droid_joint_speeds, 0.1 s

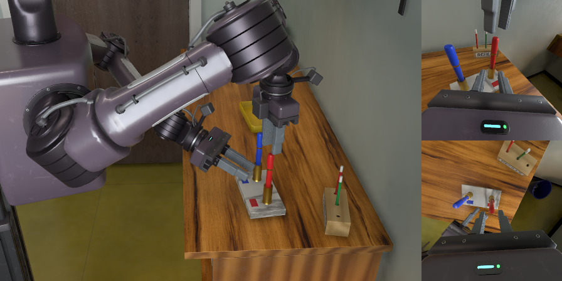R joints 125 19 -117 96 -73 31 159, 491 -74 179, 1 0 -100, 8 -100 0, 29. L joints 52 51 -93 128 12 -36 57, 452 -35 90, 67 -65 -37, -70 -72 0, 28. Torso joints 654. Base. Camera 56 -864 740, 30 80 -53, 94 -34 1

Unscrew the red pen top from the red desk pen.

[-0.09, 0.01, -0.01, 0.00, 0.02, -0.07, 0.09, 0.74, 0.03, -0.13, 0.05, -0.10, -0.09, -0.03, 0.08, 0.74, 0.000, 0.000, 0.000, 0.00]
